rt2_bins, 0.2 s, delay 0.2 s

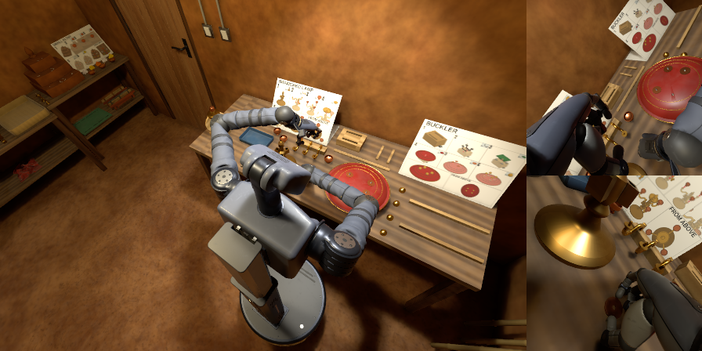R 499 153 -4, 0 0 -100, 84 55 0, 18, tips 17 23 106, 17 69 107, 6 44 68, -10 40 61, -21 39 55. L 490 130 313, 0 0 -100, -89 45 0, 29, tips 16 -17 107, 17 -77 108, 6 -44 74, -10 -40 66, -21 -39 60. Base. Camera -213 -275 1165, 41 44 -80, 60 -79 -12

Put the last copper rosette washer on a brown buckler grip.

0 128 128 136 128 128 128 246 128 128 128 128 128 128 128 128 127 128 128 128 128 128 128 128 128 128 128 128 128 178 128 128 128 128 128 128 128 128 128 128 128 128 128 128 128 128 128 128
